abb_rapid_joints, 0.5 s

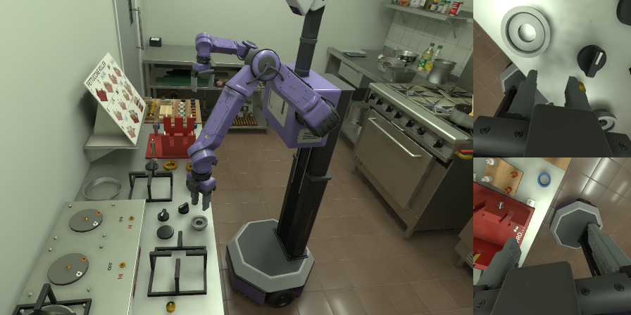R joints 155 84 43 124 60 125 -125, 385 -350 247, 0 1 -100, -87 -50 -1, 94. L joints 133 -10 -10 105 38 -37 25, 487 270 47, 0 0 -100, 64 -77 0, 40. Torso joints 795. Base. Camera 622 1045 771, -26 -79 -55, -96 25 9
T_ROB_R: MoveAbsJ [154.5,84.3,42.5,124.0,60.0,125.4,-125.4], vmax, fine, tool0;
T_ROB_R: g_MoveTo 94.0;
T_ROB_L: MoveAbsJ [133.0,-10.1,-10.5,104.9,37.5,-37.4,25.4], vmax, fine, tool0;
T_ROB_L: g_MoveTo 40.4;
Set_torso [795.1];
Set_base [0.0,0.0,0.0];

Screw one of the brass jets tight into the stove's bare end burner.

T_ROB_R: MoveAbsJ [154.4,84.2,42.5,123.9,60.0,125.3,-125.4], vmax, fine, tool0;
T_ROB_L: MoveAbsJ [132.6,-13.1,-6.6,102.4,35.6,-38.3,25.5], vmax, fine, tool0;
